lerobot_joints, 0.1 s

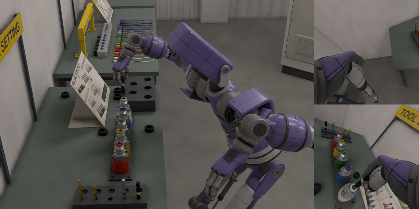R joints 146 113 -90 101 105 -83 -32, 333 -525 253, 2 0 -100, 93 38 2, 9, tips 15 34 124, 24 59 125, 6 57 125, -10 43 56. L joints 103 117 -47 128 98 -74 27, 335 429 322, 0 0 -100, -99 -17 0, 96, tips 15 12 123, 21 -106 124, 4 -106 125, -13 -107 122. Torso joints 385. Base. Camera 923 1281 1217, -34 -79 -50, -91 40 -1
{"right_j1.pos": 145.7, "right_j2.pos": 112.8, "right_j3.pos": -90.1, "right_j4.pos": 101.1, "right_j5.pos": 105.1, "right_j6.pos": -82.9, "right_j7.pos": -31.9, "right_grip.pos": 9, "right_thumb_x.pos": 14.8, "right_thumb_y.pos": 34.2, "right_thumb_z.pos": 123.6, "right_index_x.pos": 23.6, "right_index_y.pos": 58.8, "right_index_z.pos": 124.9, "right_middle_x.pos": 5.9, "right_middle_y.pos": 57.0, "right_middle_z.pos": 125.1, "right_ring_x.pos": -9.9, "right_ring_y.pos": 42.6, "right_ring_z.pos": 55.9, "left_j1.pos": 103.4, "left_j2.pos": 117.3, "left_j3.pos": -47.0, "left_j4.pos": 127.7, "left_j5.pos": 97.7, "left_j6.pos": -73.6, "left_j7.pos": 26.6, "left_grip.pos": 100, "left_thumb_x.pos": 15.1, "left_thumb_y.pos": 12.0, "left_thumb_z.pos": 123.1, "left_index_x.pos": 21.1, "left_index_y.pos": -105.7, "left_index_z.pos": 124.2, "left_middle_x.pos": 4.0, "left_middle_y.pos": -106.2, "left_middle_z.pos": 125.3, "left_ring_x.pos": -12.5, "left_ring_y.pos": -106.9, "left_ring_z.pos": 121.5, "t1.pos": 384.8, "forward.pos": 0.0, "left.pos": 0.0, "turn_left.pos": 0.0}

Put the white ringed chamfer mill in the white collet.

{"right_j1.pos": 144.9, "right_j2.pos": 114.4, "right_j3.pos": -92.6, "right_j4.pos": 101.9, "right_j5.pos": 105.3, "right_j6.pos": -79.6, "right_j7.pos": -33.5, "right_grip.pos": 0, "right_thumb_x.pos": 15.6, "right_thumb_y.pos": 53.6, "right_thumb_z.pos": 116.5, "right_index_x.pos": 21.4, "right_index_y.pos": 47.3, "right_index_z.pos": 120.3, "right_middle_x.pos": 5.6, "right_middle_y.pos": 48.1, "right_middle_z.pos": 120.8, "right_ring_x.pos": -9.8, "right_ring_y.pos": 42.2, "right_ring_z.pos": 55.9, "left_j1.pos": 103.4, "left_j2.pos": 117.3, "left_j3.pos": -47.0, "left_j4.pos": 127.7, "left_j5.pos": 97.8, "left_j6.pos": -73.5, "left_j7.pos": 26.5, "left_grip.pos": 100, "left_thumb_x.pos": 15.1, "left_thumb_y.pos": 12.0, "left_thumb_z.pos": 123.1, "left_index_x.pos": 21.1, "left_index_y.pos": -105.6, "left_index_z.pos": 124.2, "left_middle_x.pos": 4.0, "left_middle_y.pos": -106.2, "left_middle_z.pos": 125.3, "left_ring_x.pos": -12.5, "left_ring_y.pos": -106.9, "left_ring_z.pos": 121.5, "t1.pos": 384.8, "forward.pos": 0.0, "left.pos": 0.0, "turn_left.pos": 0.0}
